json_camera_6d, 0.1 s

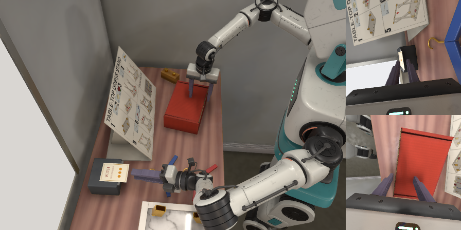R 122 -86 1316, -2 62 79, -96 -22 15, 70. L -137 222 1082, -94 -5 34, 24 62 75, 22. Base. Camera 1066, 0 -63 -78
{"right": {"position": [0.122, -0.086, 1.316], "rotation": [-0.268, 0.754, -0.600, -0.963, -0.222, 0.152], "gripper": 0.070}, "left": {"position": [-0.137, 0.222, 1.082], "rotation": [0.249, -0.784, 0.568, 0.243, 0.618, 0.748], "gripper": 0.022}, "base": [0.000, 0.000, 0.000]}

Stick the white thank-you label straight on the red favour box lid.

{"right": {"position": [0.123, -0.083, 1.319], "rotation": [-0.269, 0.754, -0.599, -0.963, -0.213, 0.164], "gripper": 0.070}, "left": {"position": [-0.145, 0.221, 1.084], "rotation": [0.258, -0.783, 0.567, 0.242, 0.620, 0.746], "gripper": 0.022}, "base": [0.000, 0.000, 0.000]}
